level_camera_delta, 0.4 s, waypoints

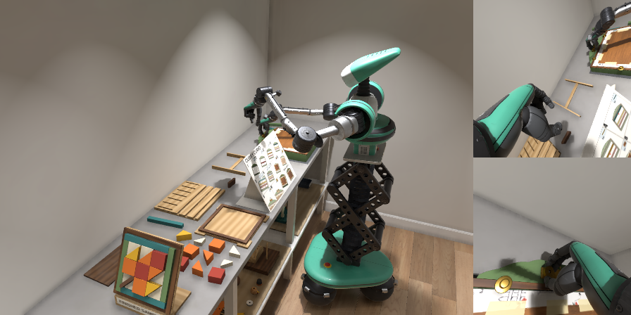R 181 1016 2473, -1 100 -1, -69 0 72, 15, tips 14 31 124, 24 62 126, 6 60 124, -10 41 63, -21 39 58. L 93 740 1970, 0 100 0, 52 0 -86, 20, tips 15 -22 124, 15 -71 125, 6 -43 74, -10 -41 66, -21 -39 60. Base. Camera 1089, 0 43 90, 100 0 0

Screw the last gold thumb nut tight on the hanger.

R500499499500525500485t503528489i498484494m499489495r500500496l501501496 L500500500500500500499t500500500i500500500m500500500r500500499l500500500
